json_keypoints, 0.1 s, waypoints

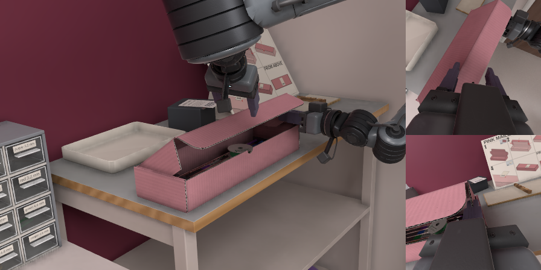R 498 -216 93, 98 -19 0, -19 -98 -9, 2. L 491 44 184, 23 -62 -75, -97 -19 -14, 62. Base. Camera -26 971 464, 52 -80 -31, -84 -53 -5
{"right": {"points": [379.8, -193.0, 93.6, 499.7, -204.8, 94.3, 495.5, -226.5, 92.4]}, "left": {"points": [463.3, 118.6, 273.5, 451.0, 35.9, 178.3, 530.5, 51.7, 189.4]}, "base": [0.0, 0.0, 0.000]}

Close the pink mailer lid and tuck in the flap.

{"right": {"points": [380.6, -192.0, 94.0, 500.2, -205.5, 92.6, 496.3, -225.1, 90.9]}, "left": {"points": [504.8, 63.7, 280.8, 465.5, 2.3, 177.1, 547.3, -1.4, 180.6]}}
